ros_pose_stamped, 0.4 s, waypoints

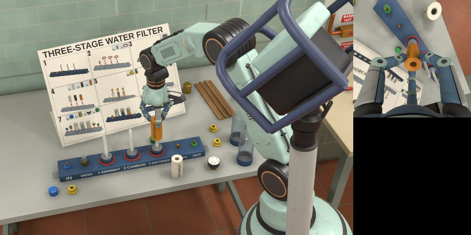R 431 -240 180, 0 0 -100, 56 83 0, 30, tips 0 -22 146, 20 12 146, -21 12 147. Base. Camera -3 930 1266, 22 -72 -65, -95 -30 1
pose: {position: {x: 0.4313, y: -0.2399, z: 0.1800}, orientation: {x: -0.295, y: -0.956, z: -0.001, w: 0.001}}
gripper: {position: 0.0300}
thumb: {thumb_x: 0.0000, thumb_y: -0.0215, thumb_z: 0.1463}
index: {index_x: 0.0203, index_y: 0.0122, index_z: 0.1461}
middle: {middle_x: -0.0206, middle_y: 0.0119, middle_z: 0.1465}
base: {forward: 0.0000, left: 0.0000, turn_left: 0.000}

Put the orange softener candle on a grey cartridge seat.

pose: {position: {x: 0.4304, y: -0.2401, z: 0.1346}, orientation: {x: -0.295, y: -0.956, z: -0.001, w: 0.000}}
gripper: {position: 0.0154}
thumb: {thumb_x: 0.0000, thumb_y: -0.0085, thumb_z: 0.1407}
index: {index_x: 0.0044, index_y: 0.0041, index_z: 0.1389}
middle: {middle_x: -0.0039, middle_y: 0.0024, middle_z: 0.1385}
